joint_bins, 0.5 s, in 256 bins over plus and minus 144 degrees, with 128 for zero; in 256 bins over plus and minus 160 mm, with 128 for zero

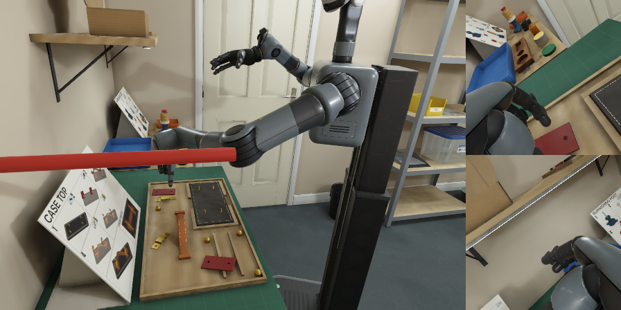R joints 9 81 21 136 -103 52 -75, 461 -118 1329, 35 85 -40, 91 -40 -5, 96, tips 17 -13 122, 29 106 123, 6 107 125, -18 107 121. L joints 53 43 -64 83 80 -44 -20, 630 77 903, -1 0 -100, -47 88 1, 30, tips 17 -12 124, 26 -74 125, 6 -44 75, -13 -40 66. Torso joints 753. Base. Camera 218 1036 1440, 15 -91 -38, -98 -19 5

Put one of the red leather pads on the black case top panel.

128 128 128 128 128 128 128 255 128 128 128 128 128 128 128 128 128 128 128 128 131 119 128 113 132 128 120 76 127 125 128 128 128 128 128 128 127 128 128 129 128 128 128 128
